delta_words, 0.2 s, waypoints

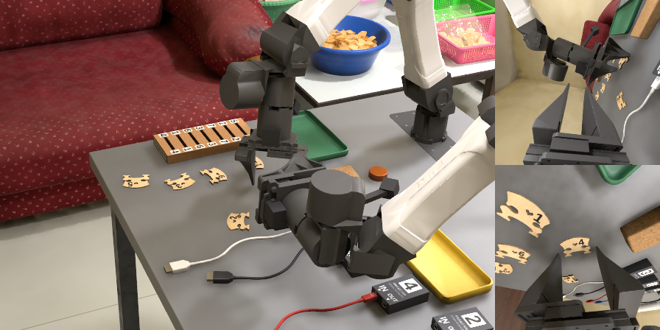R 62 781 1195, -4 96 -27, 99 0 -15, 62. L 94 656 1042, -37 -3 93, -3 100 2, 28. Camera 797, 1 53 85, 100 -2 0

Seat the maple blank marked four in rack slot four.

R down 3 tipaway 0 L right 0
